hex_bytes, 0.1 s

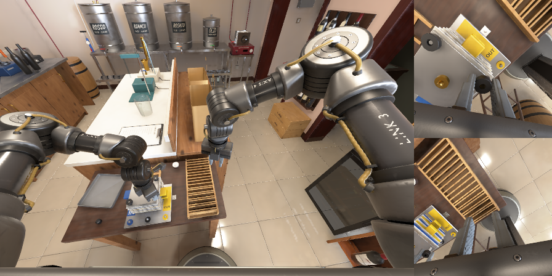R 37 494 334, 0 100 0, 97 0 -26, 30. L -238 620 248, 0 100 0, 61 0 -79, 25. Base. Head 0 46. Camera 1615, 0 72 70, 100 0 0

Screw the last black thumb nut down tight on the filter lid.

800800800800800800BAE7FF805809800800800FEF800800800800800
